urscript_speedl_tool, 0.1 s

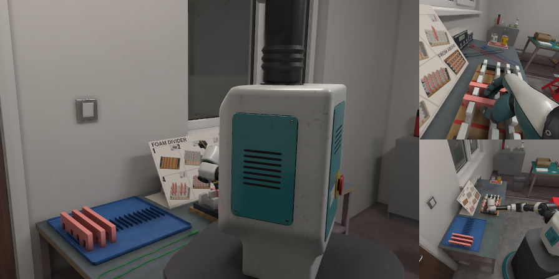R 53 456 1338, -23 88 41, 83 -5 56, 24, tips 15 27 124, 24 66 126, 6 66 125, -10 40 67, -21 39 59. Base. Camera 568, 0 19 98, 100 -1 0

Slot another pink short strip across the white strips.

speedl(in_tool([-0.010, -0.025, -0.034, -0.20, -0.02, 0.54]), a=5)
rq_move(191)
set_thumb([0.000, 0.000, 0.000])
set_index([0.000, 0.000, 0.000])
set_middle([0.000, 0.000, 0.000])
set_ring([0.000, 0.000, 0.000])
set_little([0.000, 0.000, 0.000])
set_base([0.000, 0.000, 0.00])
